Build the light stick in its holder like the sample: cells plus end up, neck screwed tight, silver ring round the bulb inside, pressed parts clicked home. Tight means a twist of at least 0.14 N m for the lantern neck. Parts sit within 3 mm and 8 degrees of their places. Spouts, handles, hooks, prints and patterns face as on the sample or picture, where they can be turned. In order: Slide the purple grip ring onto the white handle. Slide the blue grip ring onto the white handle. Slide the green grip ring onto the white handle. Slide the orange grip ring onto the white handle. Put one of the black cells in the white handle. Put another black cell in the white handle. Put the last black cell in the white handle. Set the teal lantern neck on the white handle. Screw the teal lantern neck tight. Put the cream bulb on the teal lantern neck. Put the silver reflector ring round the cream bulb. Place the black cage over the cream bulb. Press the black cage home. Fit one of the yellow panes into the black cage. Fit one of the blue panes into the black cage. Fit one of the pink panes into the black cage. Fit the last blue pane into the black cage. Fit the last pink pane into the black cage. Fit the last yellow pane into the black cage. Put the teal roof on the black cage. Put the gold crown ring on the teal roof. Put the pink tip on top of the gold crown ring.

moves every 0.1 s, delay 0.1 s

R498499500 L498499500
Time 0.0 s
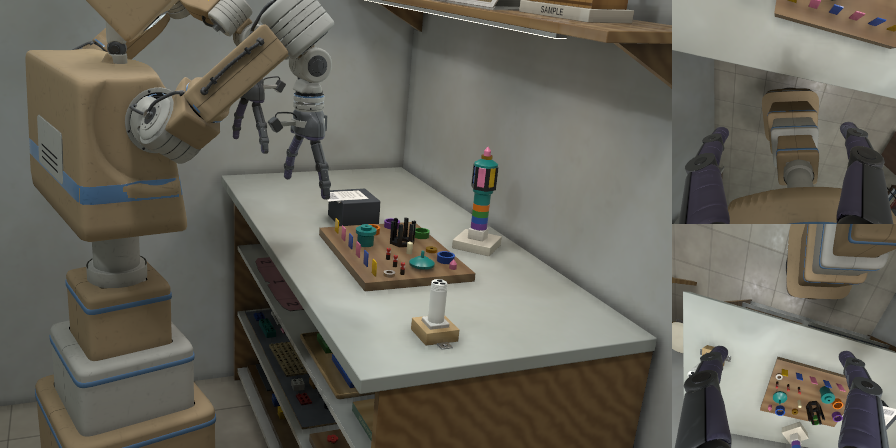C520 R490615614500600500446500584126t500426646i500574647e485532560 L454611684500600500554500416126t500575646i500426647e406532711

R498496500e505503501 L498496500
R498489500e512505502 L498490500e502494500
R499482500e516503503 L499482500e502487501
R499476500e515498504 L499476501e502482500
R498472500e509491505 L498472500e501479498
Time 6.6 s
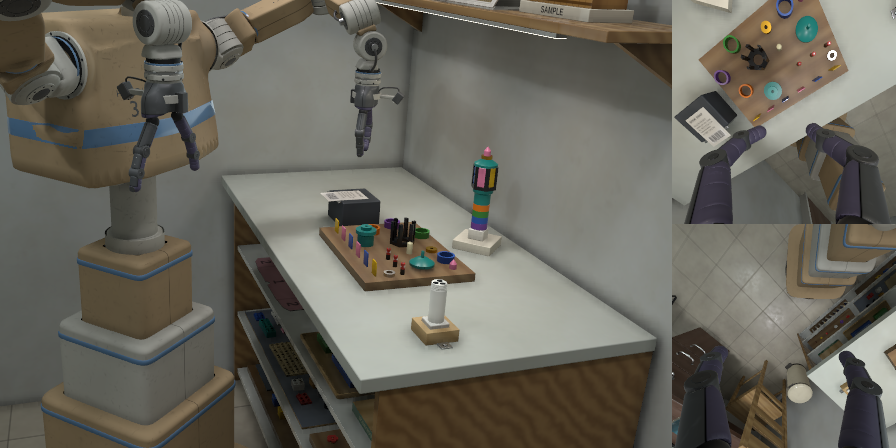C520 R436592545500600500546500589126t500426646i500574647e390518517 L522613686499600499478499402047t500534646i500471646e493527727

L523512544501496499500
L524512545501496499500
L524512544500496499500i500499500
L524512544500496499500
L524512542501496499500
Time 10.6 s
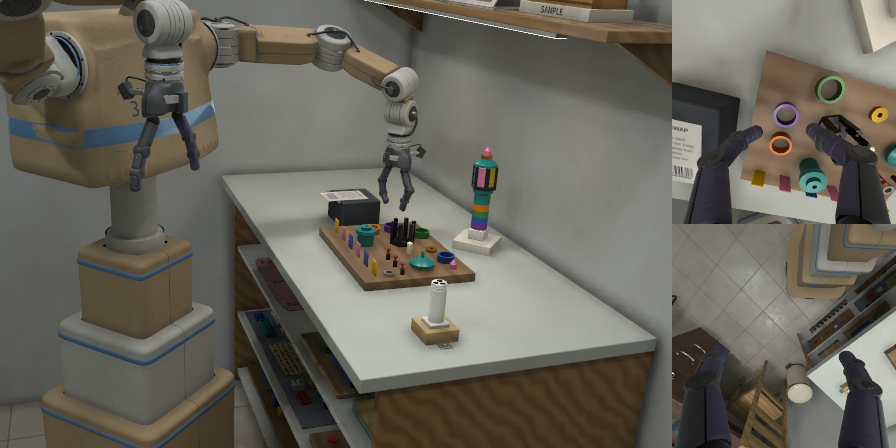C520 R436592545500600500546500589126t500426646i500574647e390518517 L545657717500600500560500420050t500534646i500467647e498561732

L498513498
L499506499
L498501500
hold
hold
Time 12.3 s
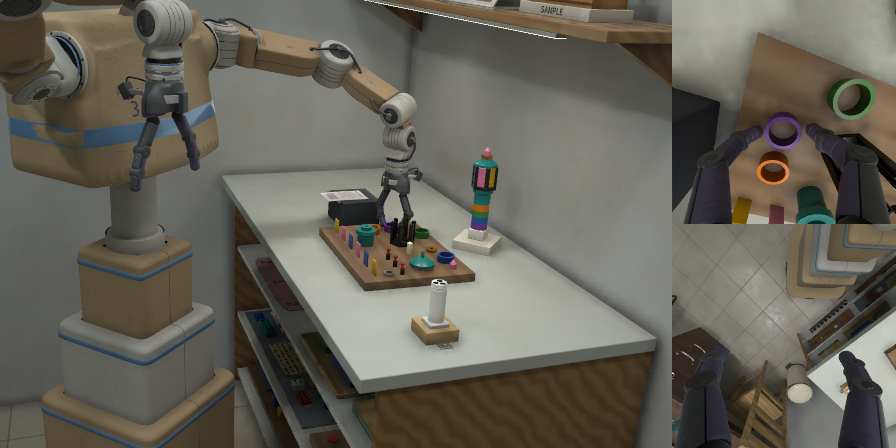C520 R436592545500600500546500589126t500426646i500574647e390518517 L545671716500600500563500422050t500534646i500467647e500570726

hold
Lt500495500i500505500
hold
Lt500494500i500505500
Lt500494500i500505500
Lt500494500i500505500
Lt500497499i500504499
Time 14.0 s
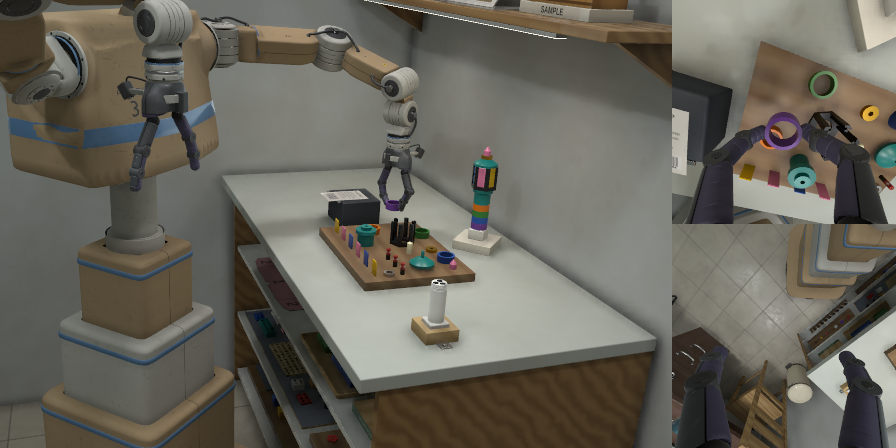C520 R436592545500600500546500589126t500426646i500574647e390518517 L544654712501600500563500422035t500526646i500474646e499561731

L492487450
L491490449e510495474
L491490449e511490469
L491490450e512490467
L491490449e510492464
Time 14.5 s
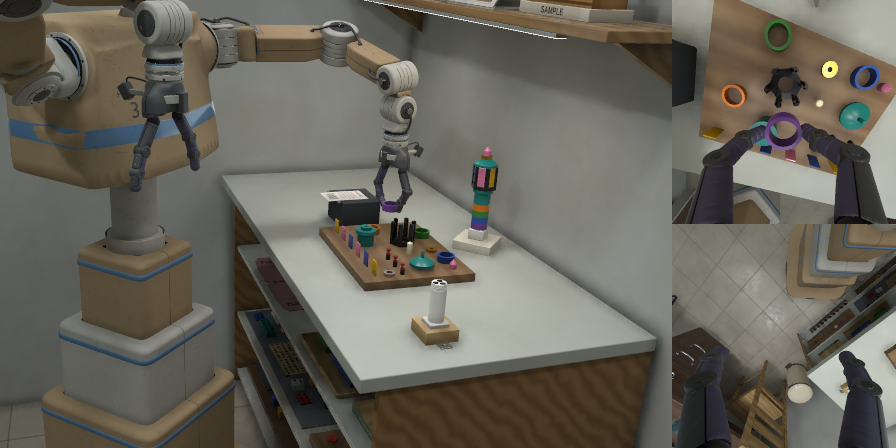C520 R436592545500600500546500589126t500426646i500574647e390518517 L540647685500600500563500422035t500526646i500474646e503557721

L491491450e508492462
L492492454499500500500e505493463
L494492460e503498467
L495494470
L495495479
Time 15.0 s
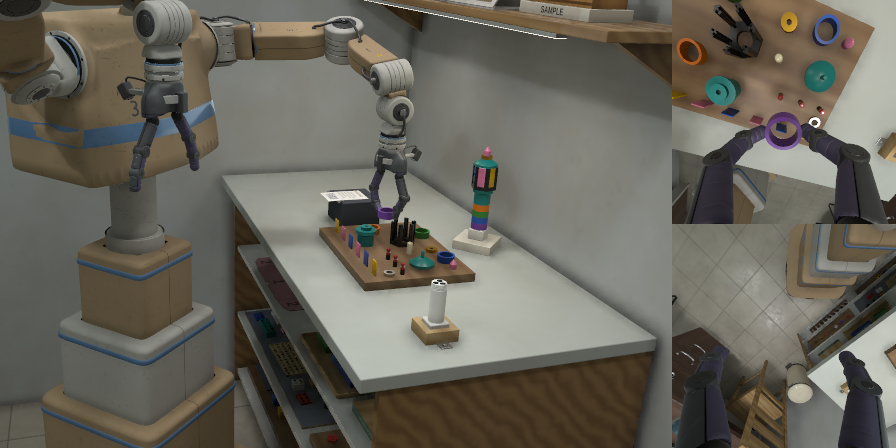C520 R436592544500600500546500589126t500426646i500574647e390518517 L536643661500600500563500422035t500526646i500474646e506553702

L496496488
hold
L499499500
hold
hold
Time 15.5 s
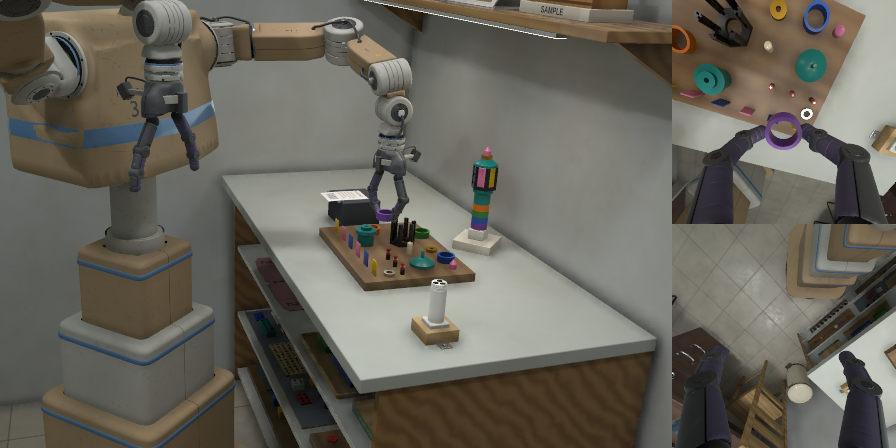C520 R436592544500600500546500589126t500426646i500574647e390518517 L535643656500600500563500422035t500526646i500474646e506553697

hold
hold
L499499502
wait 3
B502498498
B508494492
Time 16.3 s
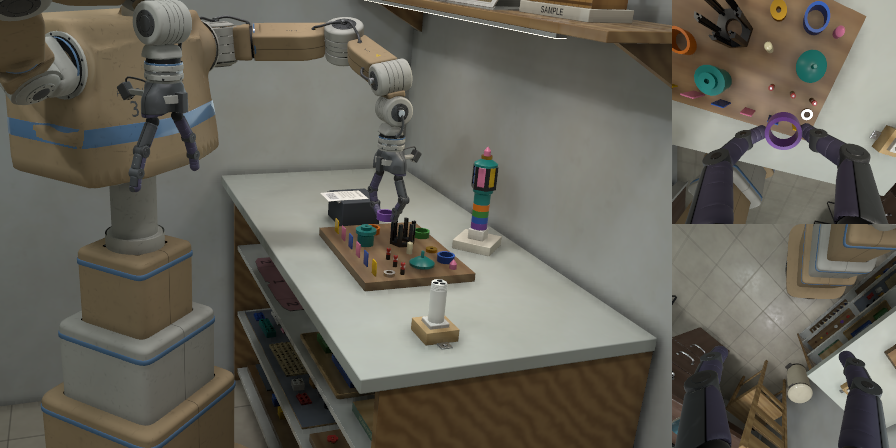C520 R436592544500600500546500589126t500426646i500574647e390518517 L535643656500600500563500422035t500526646i500474646e506553698

L499499500 B516487483
B523481476
B529475469
B534471464
B536469462
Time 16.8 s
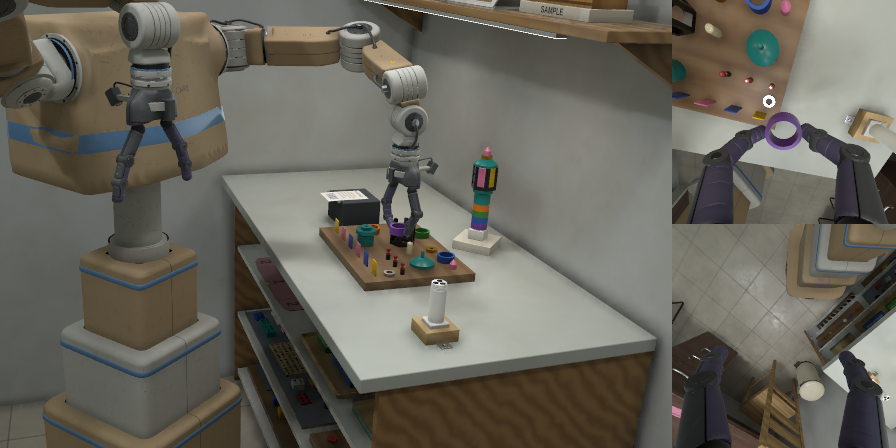C520 R434592530500600500552500585126t500426646i500574647e386518506 L541643635500600500557500418035t500526646i500474646e515553677

B537468461
B536469463
B531474467
B526478473
B520484480
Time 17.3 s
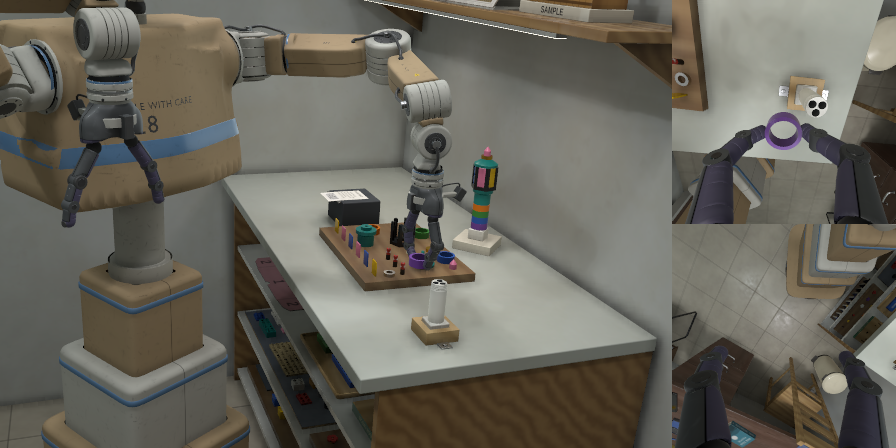C520 R426593500500600501564500577126t500426646i500574647e376518485 L548643587500600500544500410035t500526646i500474646e528553638

B511491488
hold
hold
hold
hold
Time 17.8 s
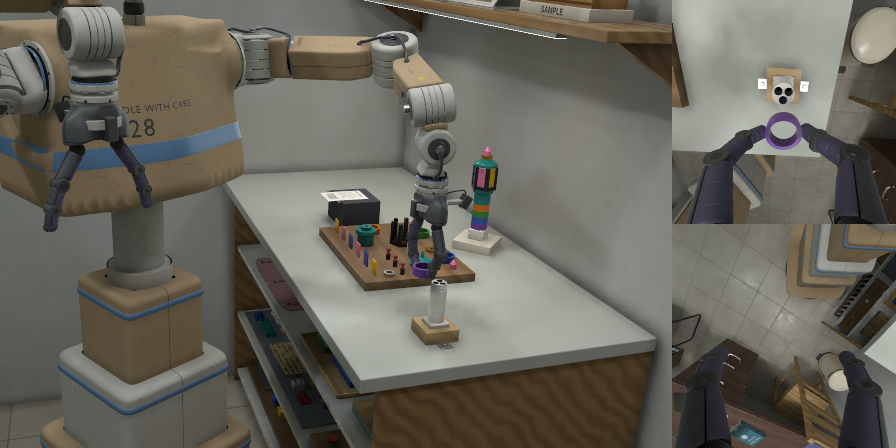C520 R424592495500600500566500575126t500426646i500574647e372518479 L548643579500600499542500409035t500526646i500474646e530553626

hold
hold
hold
hold
hold
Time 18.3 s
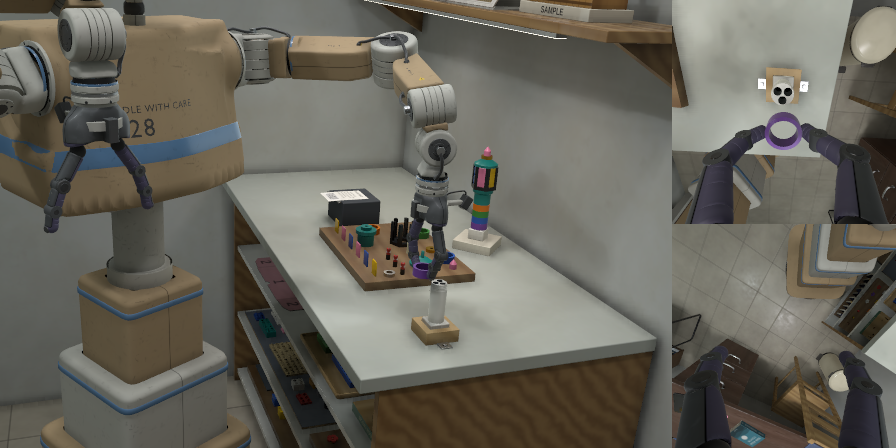C520 R424592495500600500566500575126t500426646i500574647e373518479 L548643579500600500542500409035t500526646i500474646e530553626

hold
hold
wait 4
L506500504
L513502507
L517503509
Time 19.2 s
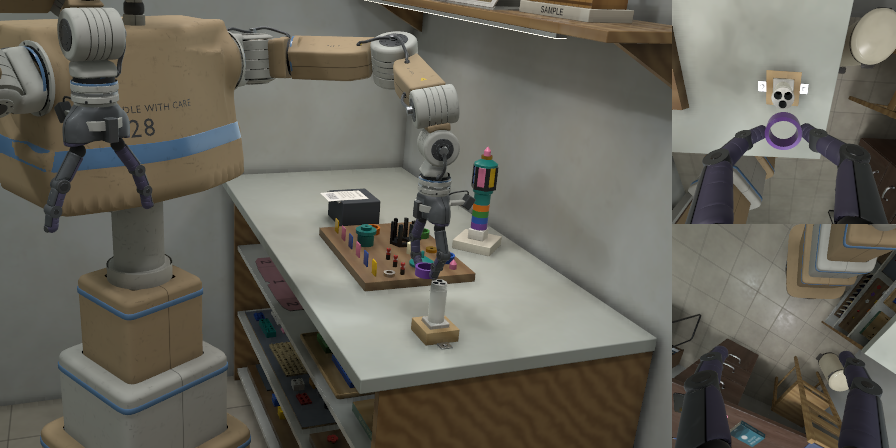C520 R424592495500600500566500575126t500426646i500574647e373518479 L550643579500600500542500409035t500526646i500474646e530553626

L517504510
L511505507
L505506504
L500506501
L499506500500500499500
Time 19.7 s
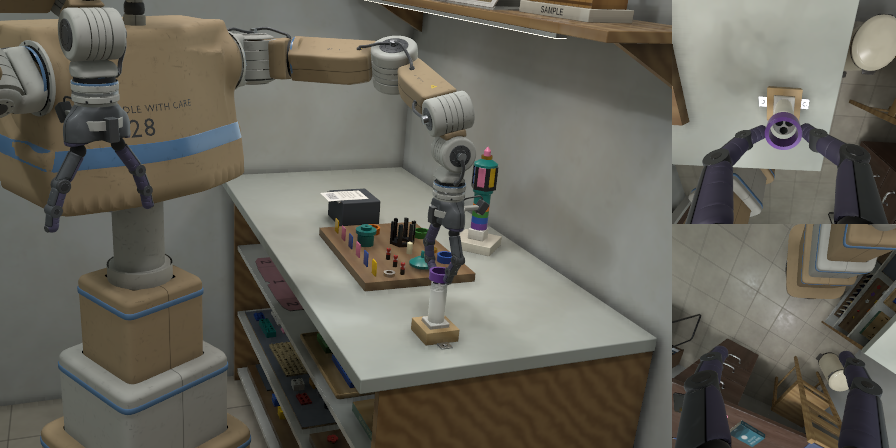C520 R424592495500600500566500575126t500426646i500574647e373518479 L557647583500600500542500409035t500526646i500474646e530556625

L499507501
L499509501
L499514501
L498520501
L499523501
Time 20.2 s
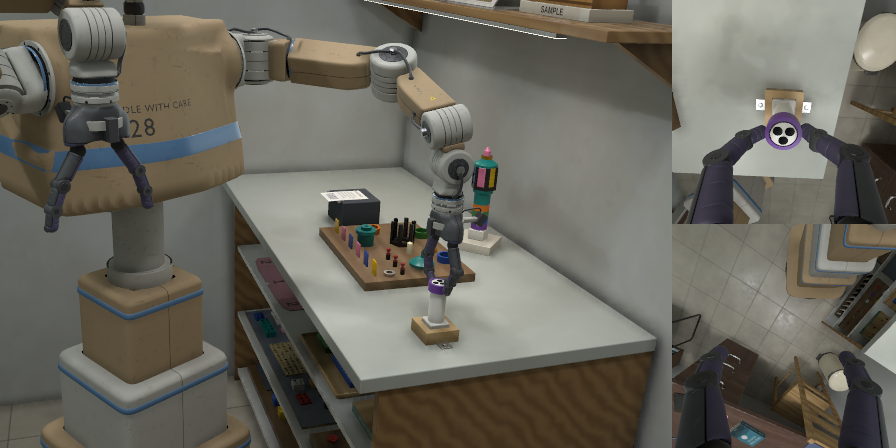C520 R424592495500600500566500575126t500426646i500574647e373518479 L557654582500600500542500409035t500526646i500474646e530559624

L499523501
L498521501500500500500
L498520501
L499515501
L499510501
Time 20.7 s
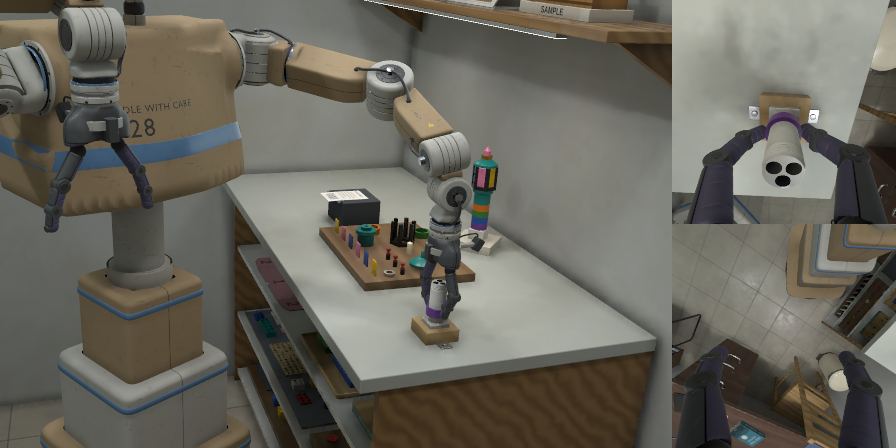C520 R424592495500600500566500575126t500426646i500574647e373518479 L557666582500600500542500409035t500526646i500474646e528567621

hold
hold
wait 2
Lt500490497i500516496
Lt500496499i500506499
Lt500501500i500499500
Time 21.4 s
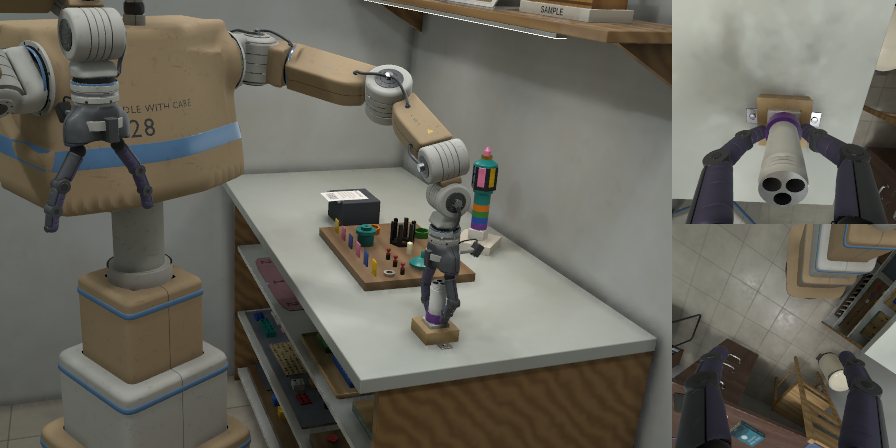C520 R424592495500600500566500575126t500426646i500574647e373518479 L557668582500600500542500409035t500526646i500474646e528569620

Lt500503500i500497500
Lt500505500i500495500
Lt500507500i500494500
Lt500505500i500496500
Lt500502500i500498500
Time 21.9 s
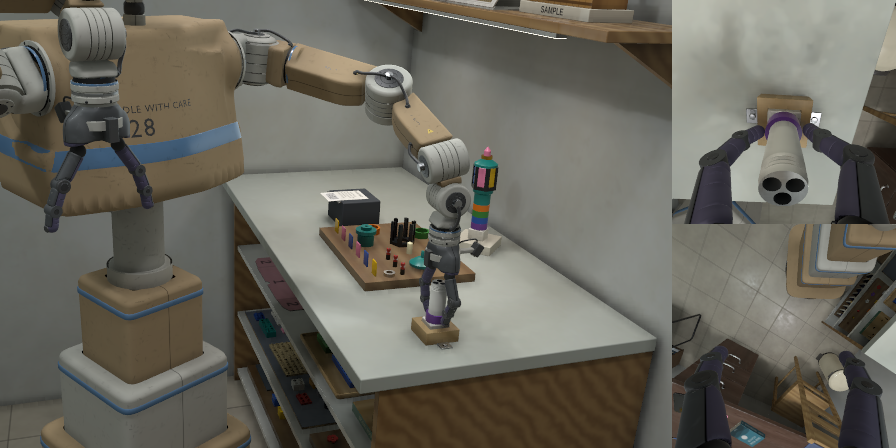C520 R424592495500600500566500575126t500426646i500574647e373518479 L557668582500600500542500409046t500531646i500469647e528569620

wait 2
L499497501
L498491501
L498483501
L499472501
L499462501
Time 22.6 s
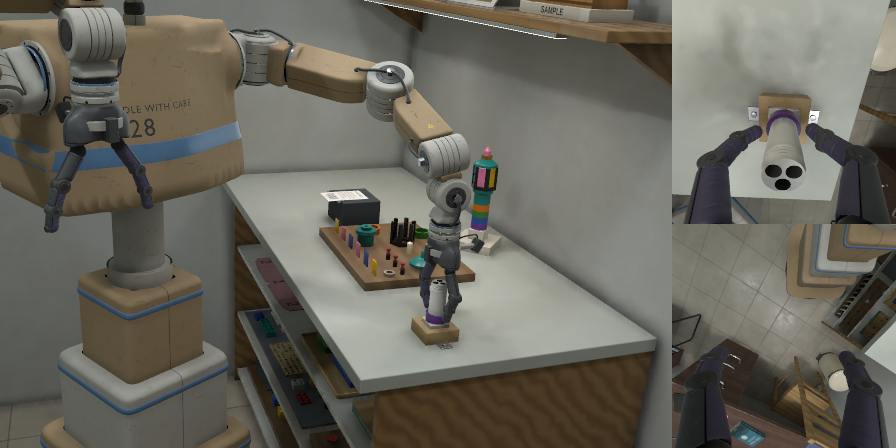C520 R424592495500600500566500575126t500426646i500574647e373518479 L557665582500600500542500409050t500533646i500467647e529567621

L498457501
L498458504
L502471519501497501500
L505487536501495501500
L506500546500494500500
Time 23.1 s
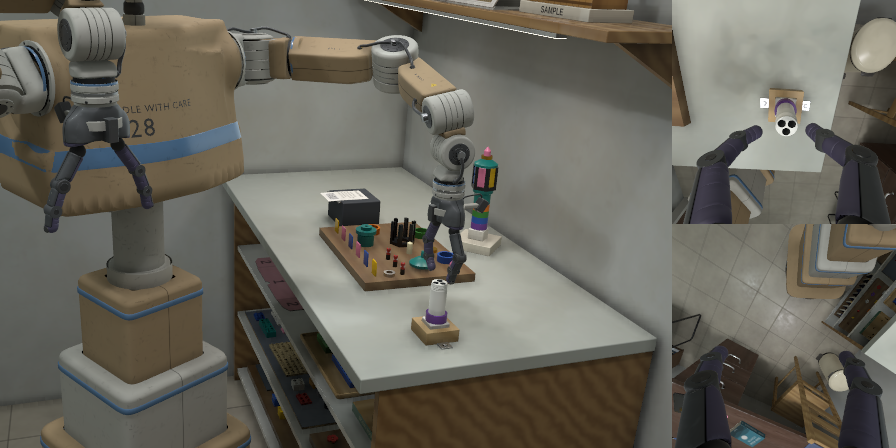C520 R424592495500600500566500575126t500426646i500574647e373518479 L557645586500600500543500410050t500533646i500467647e531555628

L508505551500493500500
L508508550500493500500
L507509551500493500500
L507508551500493500500
L508508551500493500500
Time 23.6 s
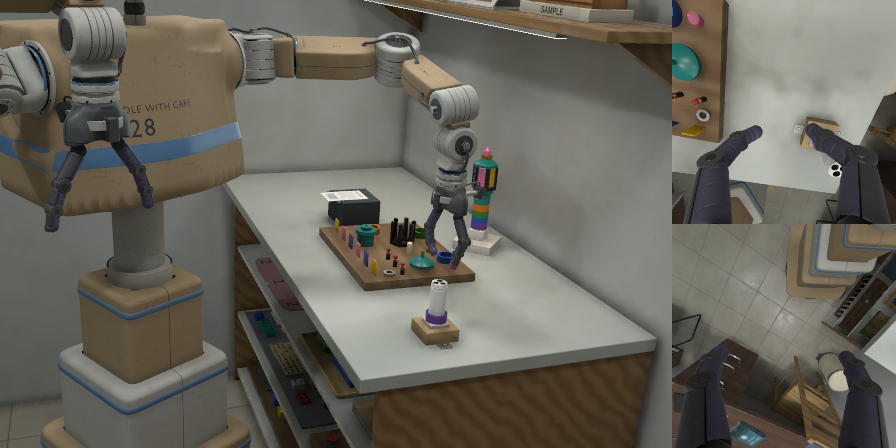C520 R424592495500600500566500575126t500426646i500574647e373518479 L562648612500600500554500416050t500533646i500467647e533556651

L507508550500493500500
L507508551501493500500
L507507550501493500500
L508507551500492500500
L508507550500493500500
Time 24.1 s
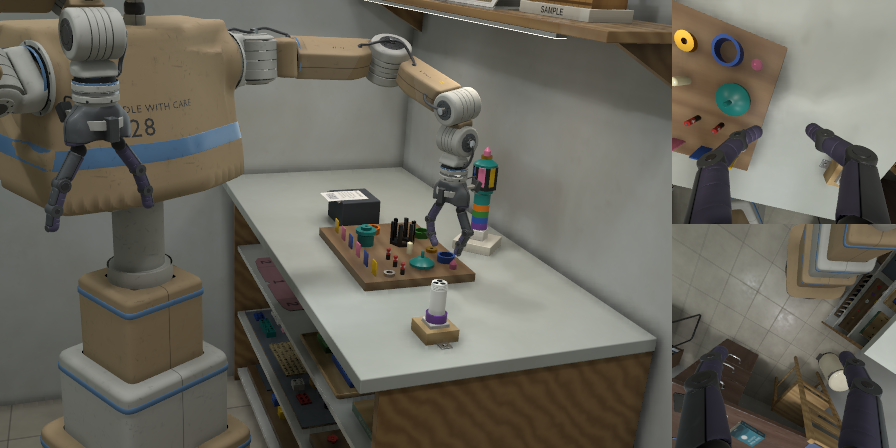C520 R424592495500600500566500575126t500426646i500574647e373518479 L568654639500600500565500424050t500533646i500467647e529559668

L507507548500493500500
L506506543500494499500
L504505536501495499500
L503503525501496499500
L502501516
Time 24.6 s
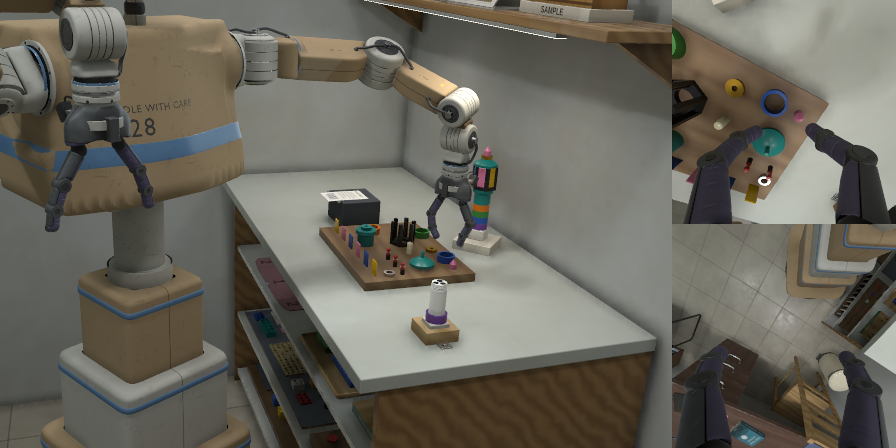C520 R424592495500600500566500575126t500426646i500574647e373518479 L573658663500600500574500432050t500533646i500467647e526562676

L500499507
hold
hold
hold
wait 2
L498498498
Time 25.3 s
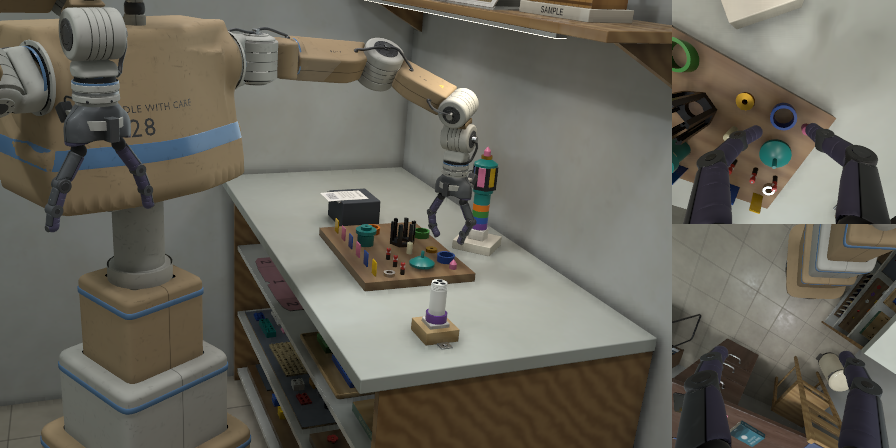C520 R424592495500600500566500575126t500426646i500574647e373518479 L574659668500600500575500434050t500533646i500467647e526563676

hold
hold
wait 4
L498504500
L498510500
L498514500
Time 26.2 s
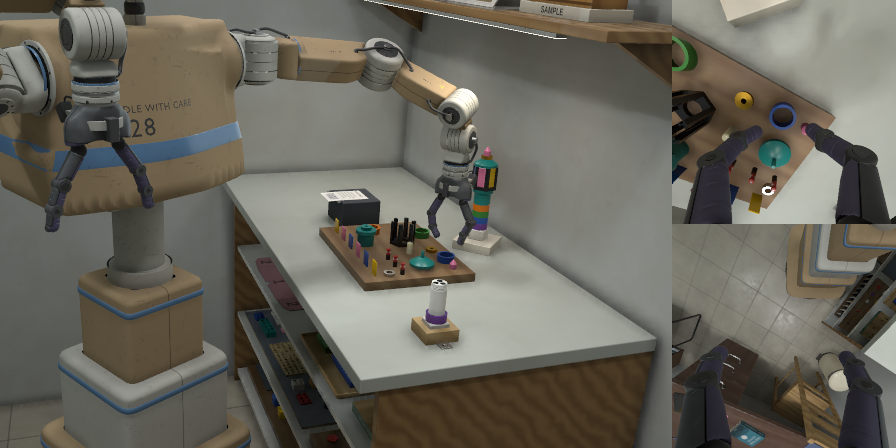C520 R424592495500600500566500575126t500426646i500574647e373518479 L574660667500600500575500434050t500533646i500467647e526563676

L498516500
L498515500
L498513500
L499510500
L499508500
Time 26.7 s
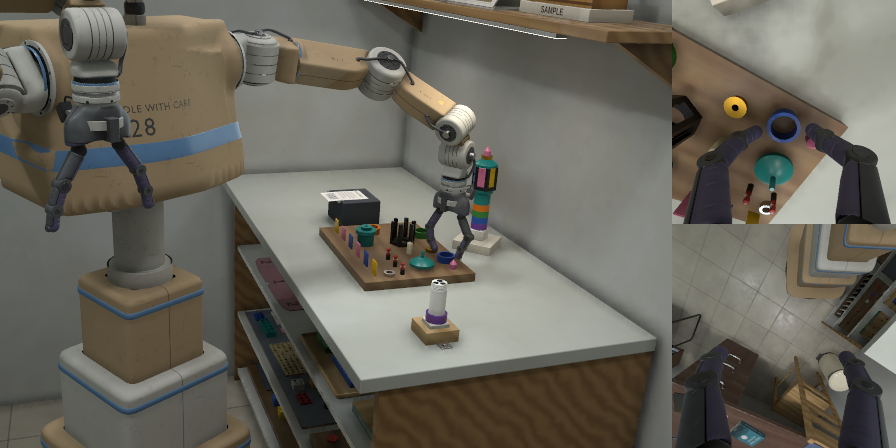C520 R424592495500600500566500575126t500426646i500574647e373518479 L573668668500600500575500434050t500533646i500467647e527568673

hold
hold
L498498500
hold
Lt500495500i500505500
hold
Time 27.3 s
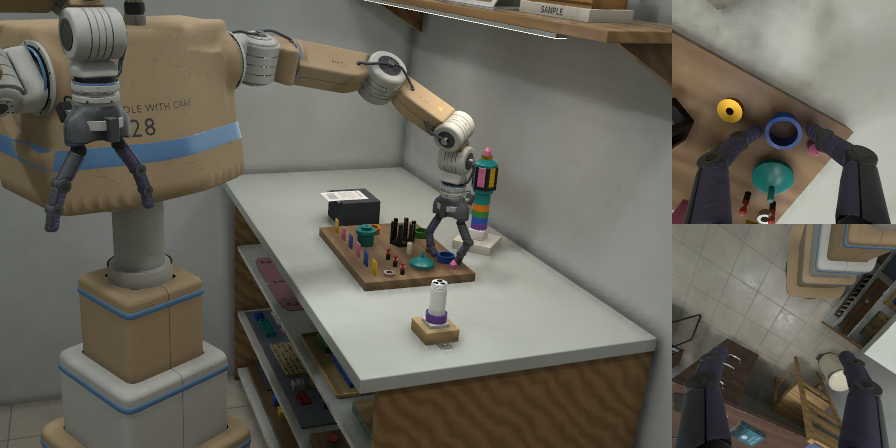C520 R424592495500600500566500575126t500426646i500574647e373518479 L573671668500600500575500434050t500533646i500467647e527569672

Lt500495500i500505500
Lt500495500i500505500
Lt500495500i500505500
Lt500499500i500501500
Lt500495499i500508498
Lt500490497i500516495
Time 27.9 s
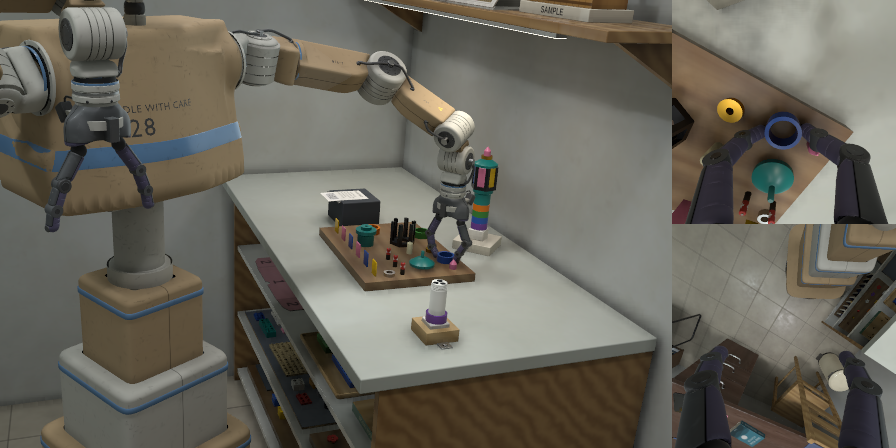C520 R424592495500600500566500575126t500426646i500574647e373518479 L573671668500600500575500434038t500527646i500472647e527569672

L499497500t500486496i500521493
L499492500
L498486500t500486496i500520494
L498476499
L498468497
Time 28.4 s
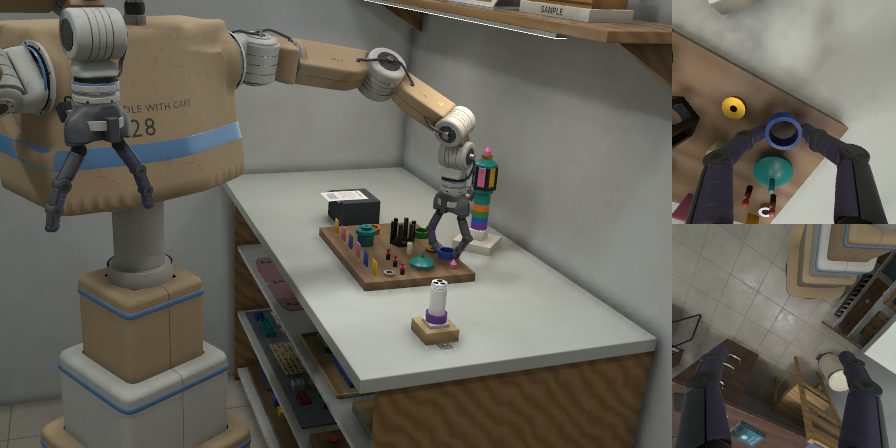C520 R424592495500600500566500575126t500426646i500574647e373518479 L573668668500600500575500434035t500526646i500474646e527568673

L495466486
L492471473
L490480461e504489493
L488487454500499501500e507493486
L488489452e510494481
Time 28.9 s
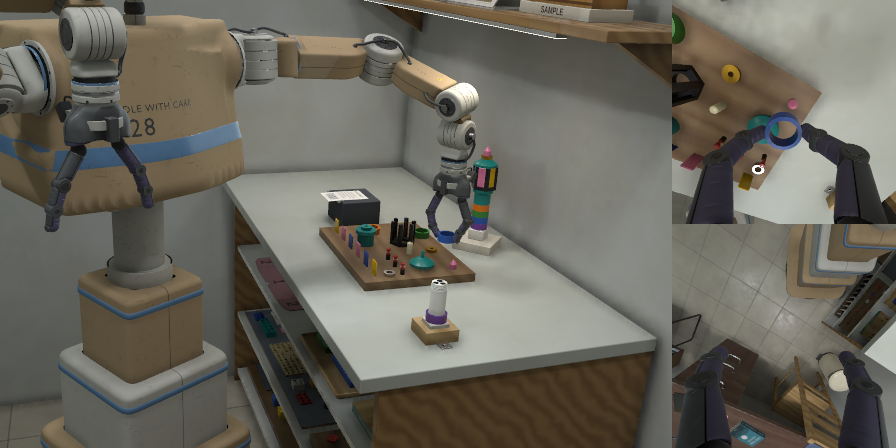C520 R424592495500600500566500575126t500426646i500574647e373518479 L570654654501600500575500434035t500526646i500474646e526560676

L488490452
L488490451
L487490451
L487489450
L487489452
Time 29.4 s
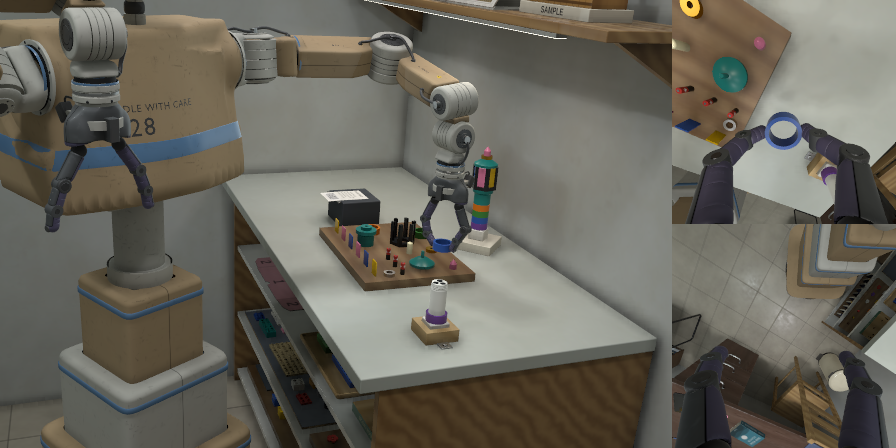C520 R424592495500600500566500575126t500426646i500574647e373518479 L564649628500600500576500435035t500526646i500474646e530557665

L487489451
L488490452e505492461
L488490451e503489457
L488490451
L488492450
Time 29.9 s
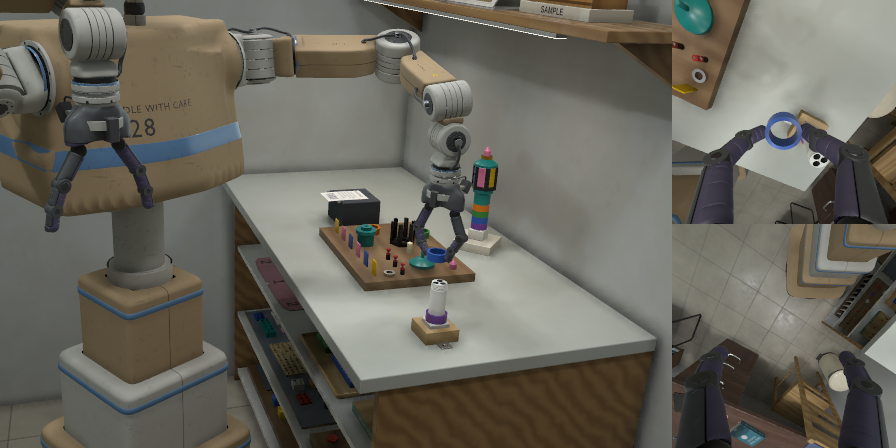C520 R424592495500600500566500575126t500426646i500574647e373518479 L558645604500600500576500435035t500525646i500474646e533554646

L488495453
L489497458
L491498466
L493498476
L495499485
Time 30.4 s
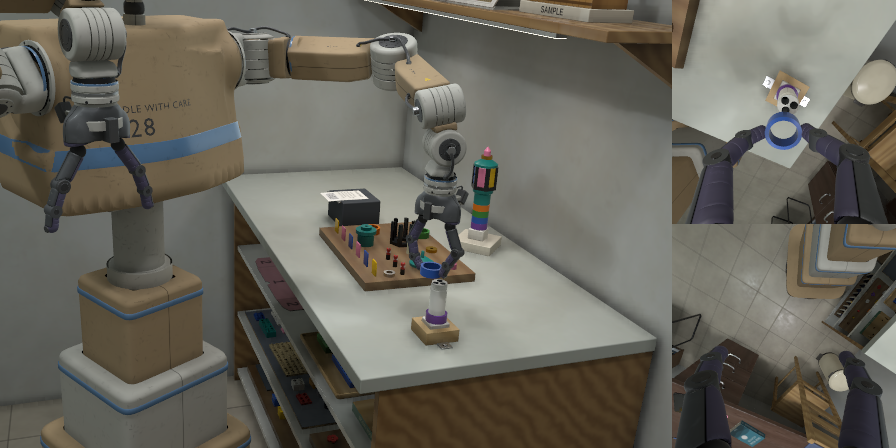C520 R424592495500600500566500575126t500426646i500574647e373518479 L551643578500600500576501435035t500526646i500474646e530554624

L497499493
hold
hold
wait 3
L500499503
hold
